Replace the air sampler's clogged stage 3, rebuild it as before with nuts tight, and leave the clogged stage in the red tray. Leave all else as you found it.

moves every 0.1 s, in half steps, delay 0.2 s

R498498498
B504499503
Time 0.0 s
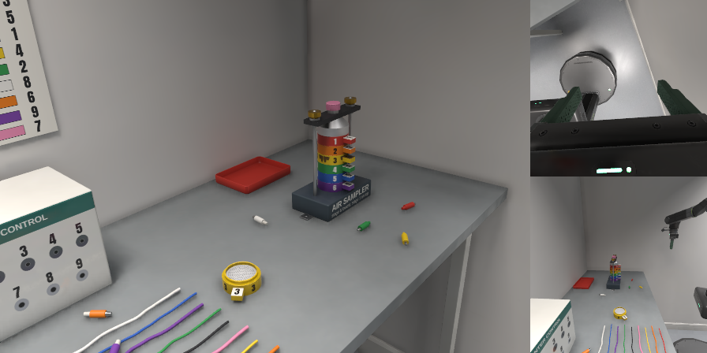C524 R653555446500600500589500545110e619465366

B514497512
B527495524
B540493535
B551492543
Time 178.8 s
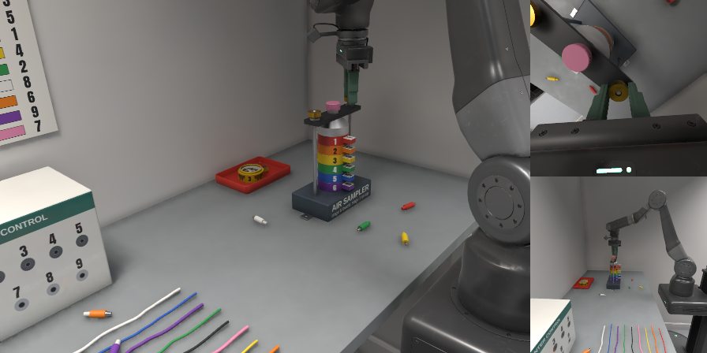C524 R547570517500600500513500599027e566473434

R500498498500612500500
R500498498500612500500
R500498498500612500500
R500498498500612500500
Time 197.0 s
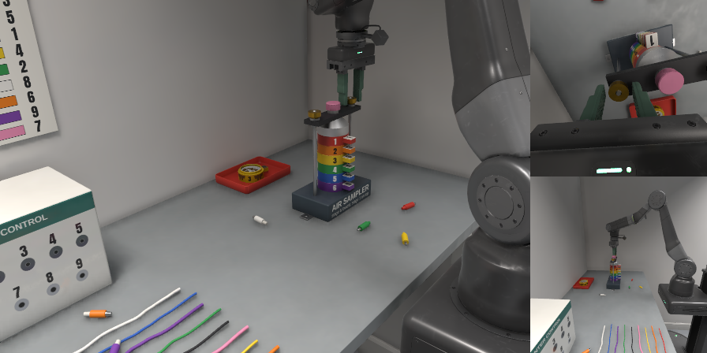C524 R547570517500600500429500430038e566474434

R500500498500392500500
R500498498500392500500
R500498496500392500500
R500498496500392500500
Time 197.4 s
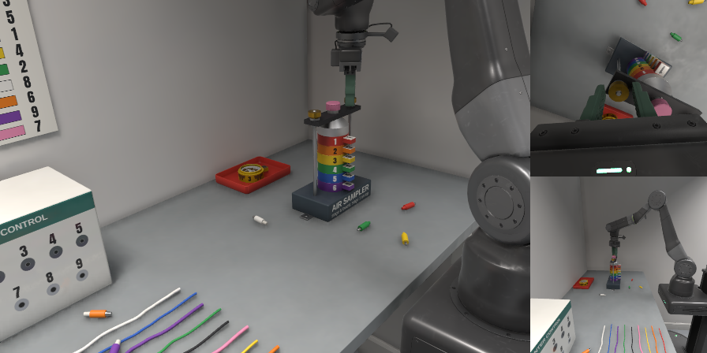C524 R547571517500600500500500400038e566474434

R500498498500390500500
R500498498500390500500
R502498498500392500500
R502498498500392500500
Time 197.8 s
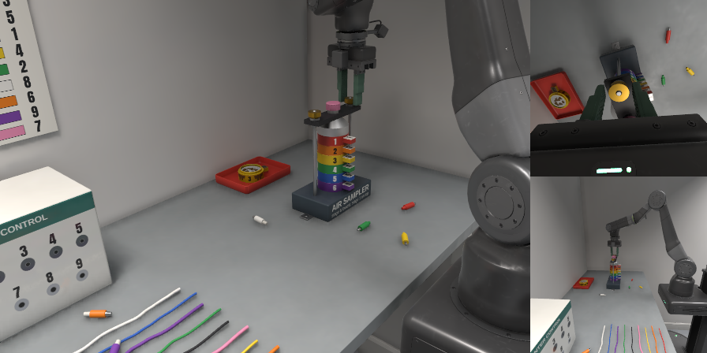C524 R547571517500600500573500431038e566474434

R500498498500392500500
R500498496500392500500
R500498496500392500500
R500498498500392500500
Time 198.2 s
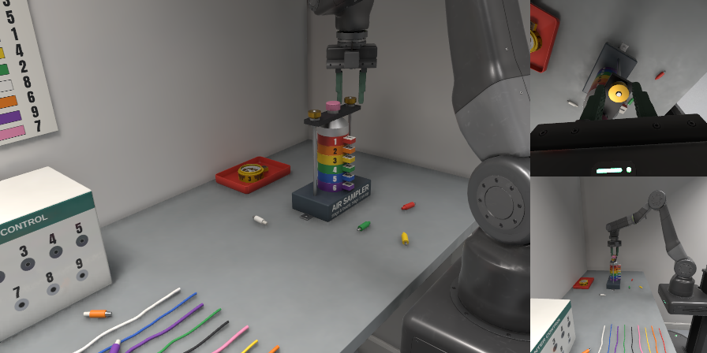C524 R547570517500600500600500505038e566474434

R500498498500392500500
R500498498500390500500
R500498496500390500500
R500498496500392500500
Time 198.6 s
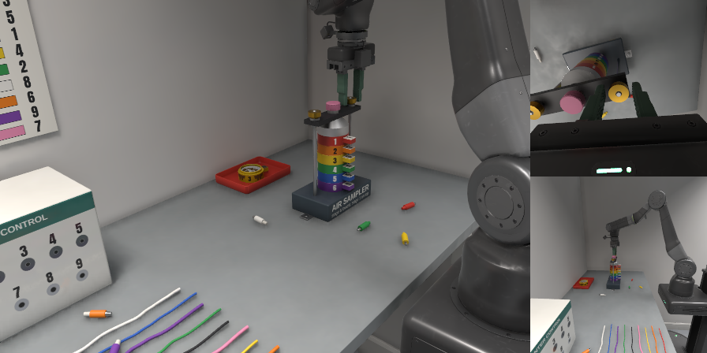C524 R547570517500600500565500576038e566474434

R500498496500392500500
R500498498500392500500
R500498498500392500500
R500500498502392500500
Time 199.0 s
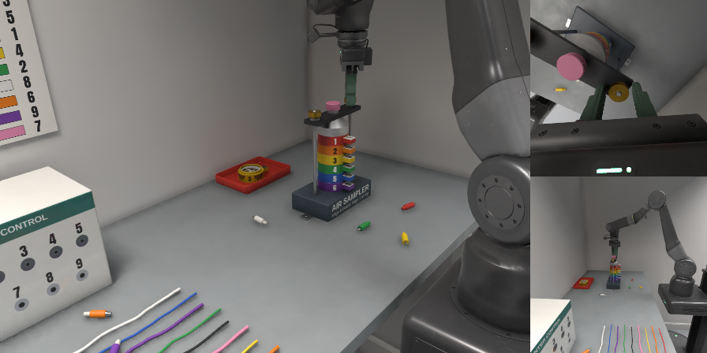C524 R547570517500600500490500600038e566474434

R500500496502398500500
R502498496500436500500
hold
R500498498500496500500
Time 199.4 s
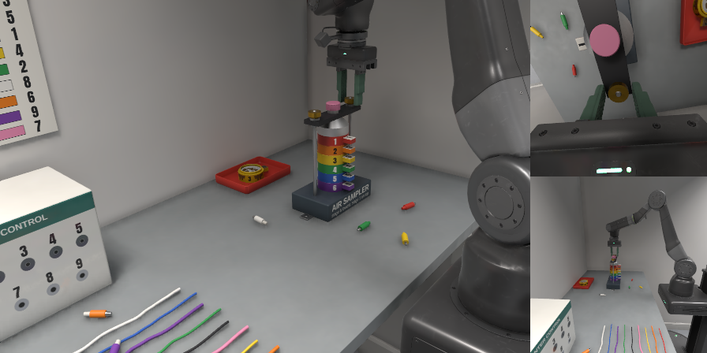C524 R547571517500600500430500572038e566474434

hold
hold
R500498498500502500462
hold
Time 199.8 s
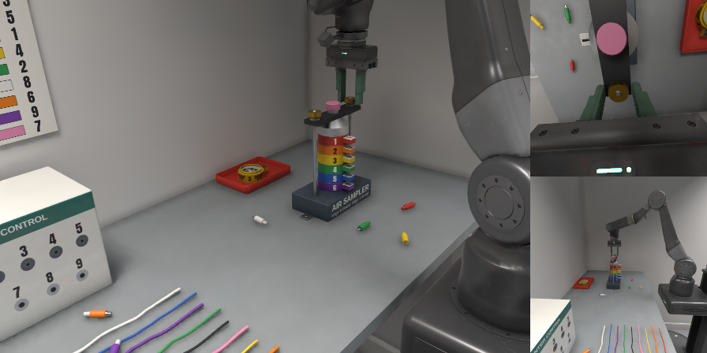C524 R547570517500600500429500570038e566474434

hold
hold
hold
hold
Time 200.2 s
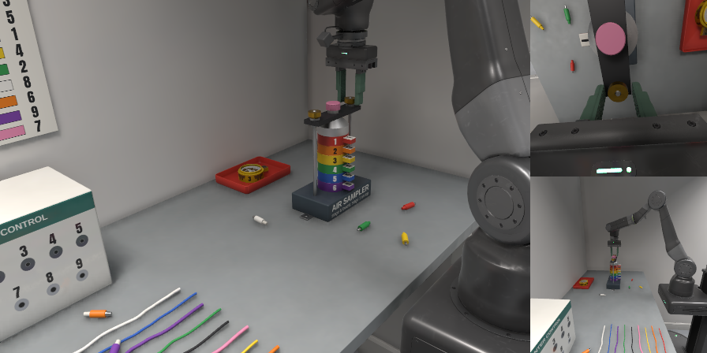C524 R547570517500600500430500571027e566474434

R500498498502506500500
R500498498502542500500
R500498498500582500500
R500498498500602500500
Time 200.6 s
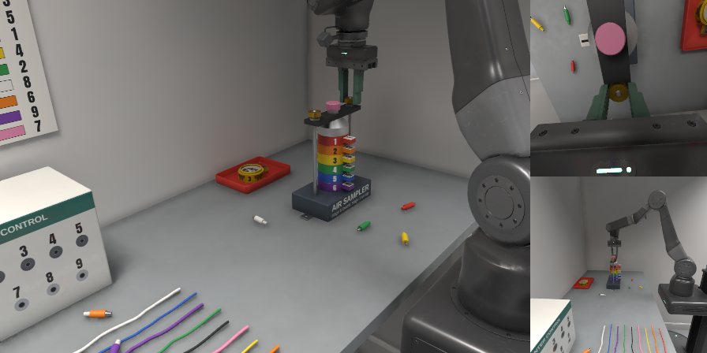C524 R547570517500600500439500579027e566474434

R500498498500604500500
R500498498500604500500
R500498498500604500500
R500498498502606500500
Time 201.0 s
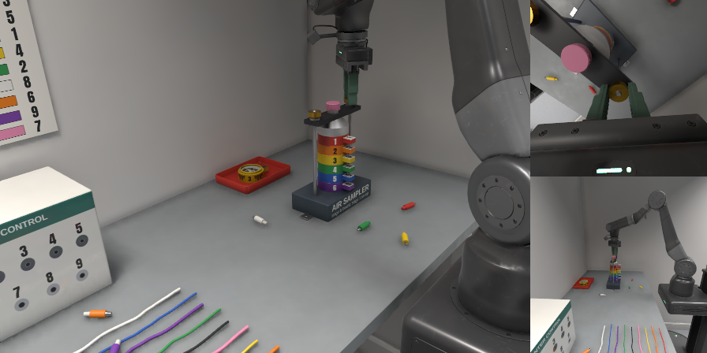C524 R547571517500600500511500599027e566474434

R500498498502606500500
R500498498500604500500
R500498498500604500500
R500498498500604500500
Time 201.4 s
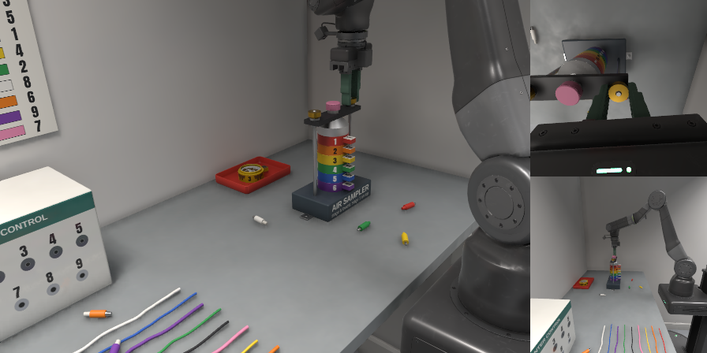C524 R547571517500600500578500563027e566474434

R500498498500606500500
R500498496500606500500
R500498496500608500500
R500498496500608500500
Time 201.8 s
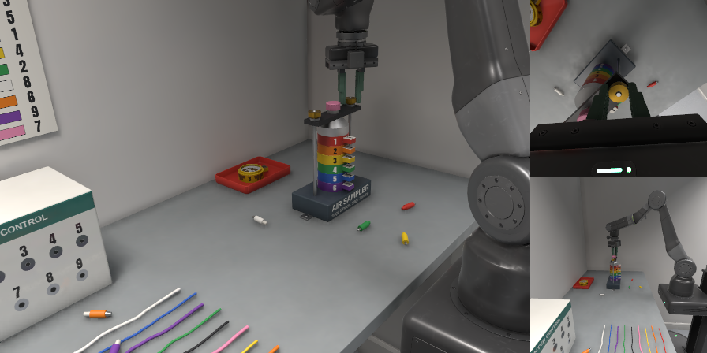C524 R547571517500600500600500491028e566474434

R500498498500600500500
R500498498500564500500
R500498498500526500500
hold
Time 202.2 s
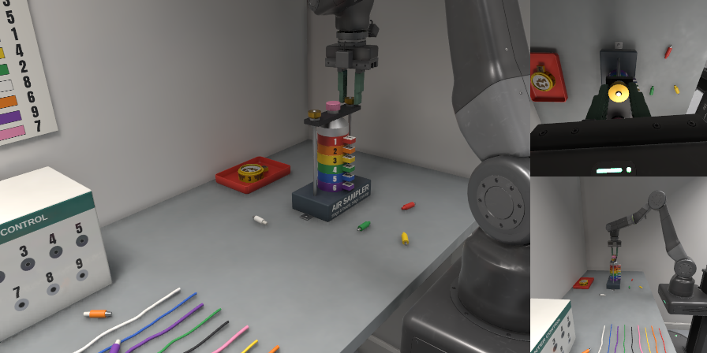C524 R547570517500600500574500432027e566474434

hold
R498498498502500500540
R498498498502500500540
R498498498500500500540
R498498498500500500540
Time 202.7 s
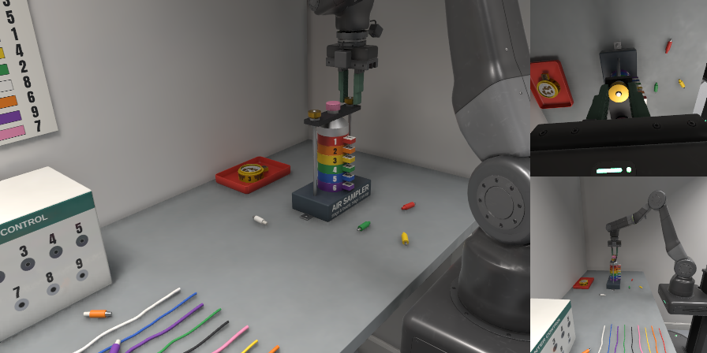C524 R547570517500600500572500431027e566474434

R500500496500500500540
R502498496500500500540
R502498496500500500540
R500498498502500500535
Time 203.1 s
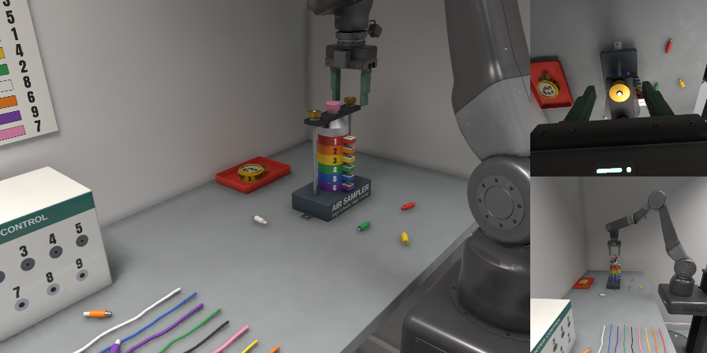C524 R547571517500600500572500431067e566474434

hold
R500498498500500500500
R500496498
R500484496
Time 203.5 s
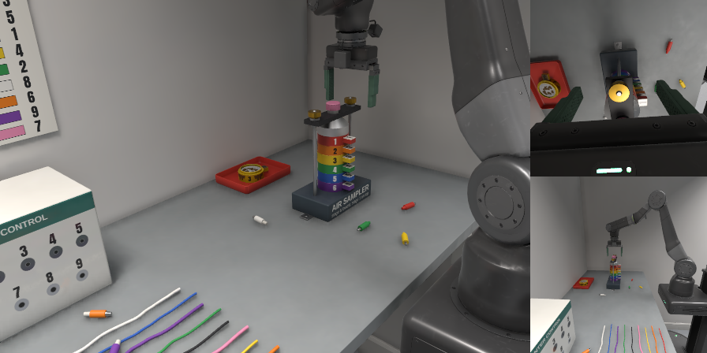C524 R547571517500600500572500431110e566474434

R502464496
R507438493
R514422484
R535428462
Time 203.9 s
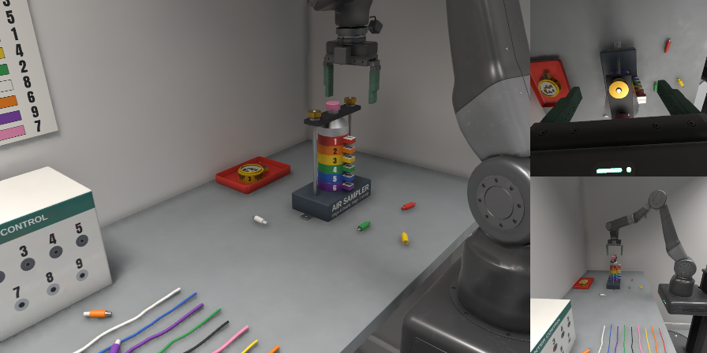C524 R547565517500600500572500431110e567472432

R557446442
R571460430
R573466428
R573470428
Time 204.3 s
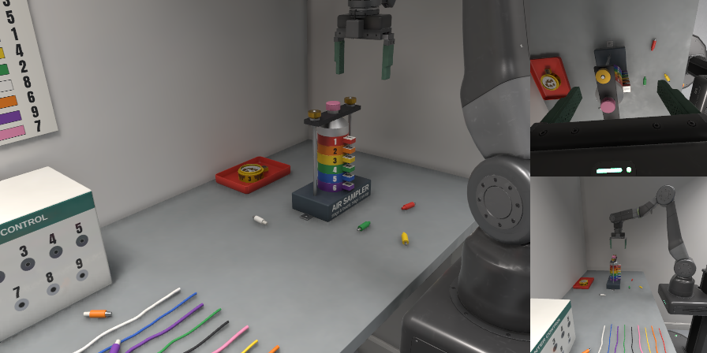C524 R556552508500600500572500431110e574466418

R568472434
R550478450
R532486468
R514494484
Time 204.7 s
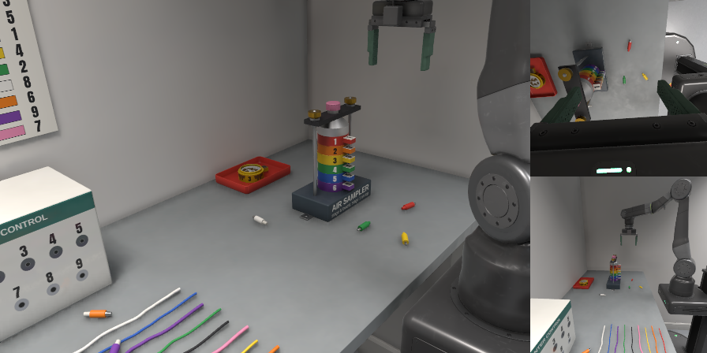C524 R571546494500600500572500431110e581463403

R505498495
hold
hold
hold
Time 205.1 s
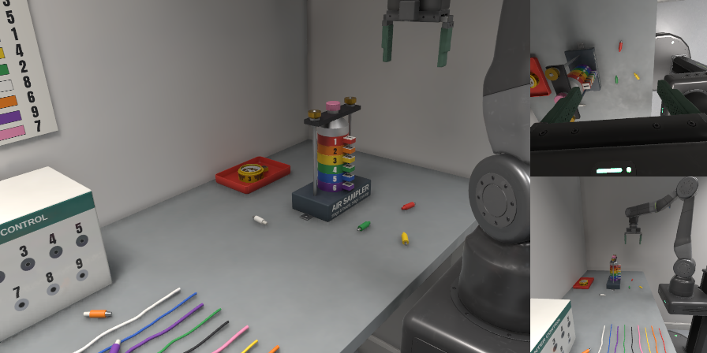C524 R574544491500600500572500431110e582462401

hold
hold
R498500500
hold
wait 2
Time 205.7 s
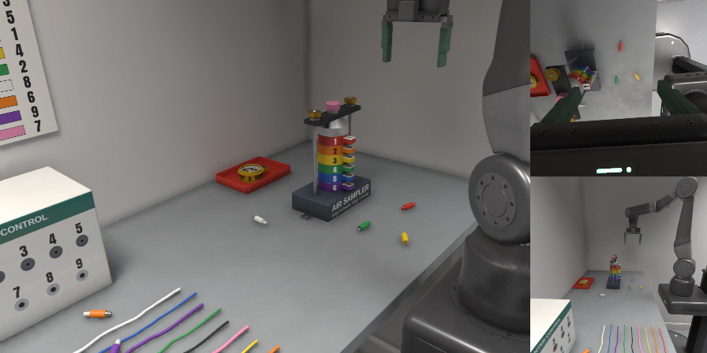C524 R574545491500600500572500431110e582462402

hold
hold
hold
hold
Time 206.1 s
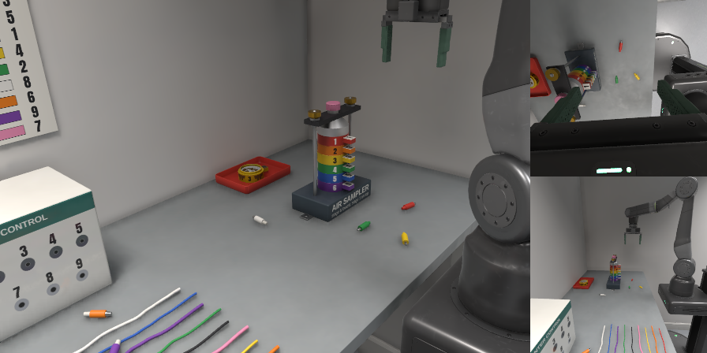C524 R574545491500600500572500431110e582462402

hold
hold
hold
hold
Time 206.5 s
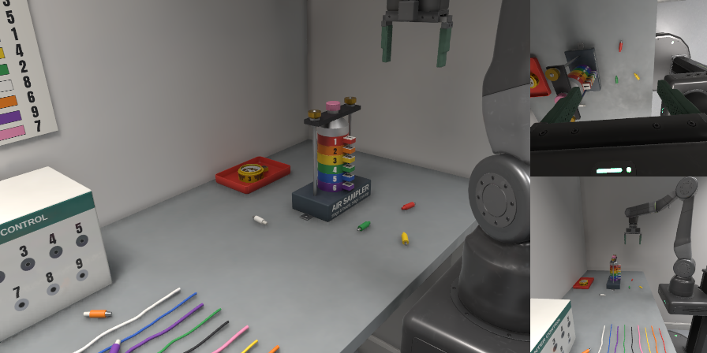C524 R574545491500600500572500431110e582462402

done
